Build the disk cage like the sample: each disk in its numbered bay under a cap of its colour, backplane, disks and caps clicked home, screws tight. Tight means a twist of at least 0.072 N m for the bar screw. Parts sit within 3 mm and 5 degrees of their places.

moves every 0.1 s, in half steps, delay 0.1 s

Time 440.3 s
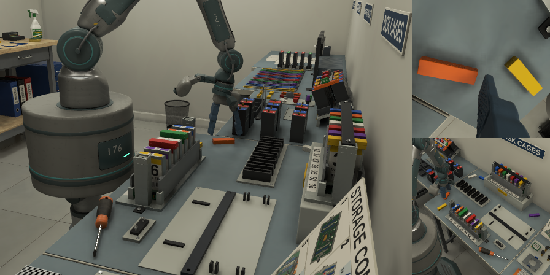C520 R509617574480598497403480484083e477469569

R498526499
R498514499500500500460
R498504499501500498460
R498500499501500498460
R496498498500500500490
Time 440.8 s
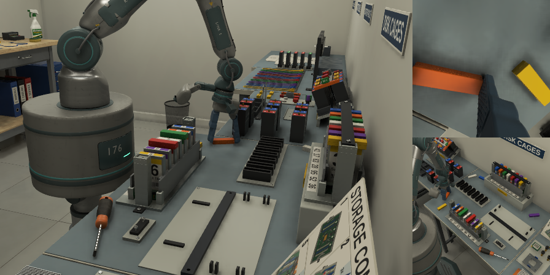C520 R509623574480598497403480484075e480473570

R496496498500500500490
R496486495500500500490
R489470490
R478446473500502500500
R464426452500504500500
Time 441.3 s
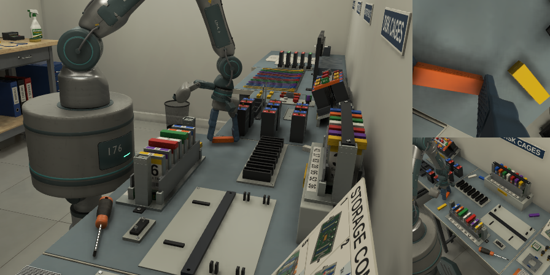C520 R508621573480598497403480484074e478471569

R456414437500508500500
R451410429500514500500
R448408427499522502500
R446412427499528502500
R445428424499532502500
